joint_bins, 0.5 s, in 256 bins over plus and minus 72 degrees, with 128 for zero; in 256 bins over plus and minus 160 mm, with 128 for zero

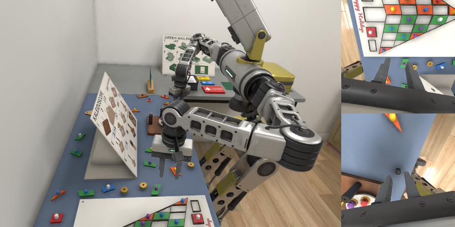R joints 95 79 -121 142 -111 73 -54, 253 -268 48, 0 0 -100, -87 -50 0, 28. L joints 106 77 -106 113 -87 88 -67, 380 354 152, 0 0 -100, 97 -22 0, 35. Torso joints 376. Base. Camera 489 899 675, -15 -86 -49, -99 12 9

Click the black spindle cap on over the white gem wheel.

119 123 124 122 118 120 131 64 128 128 128 128 128 128 128 82 128 128 128 128
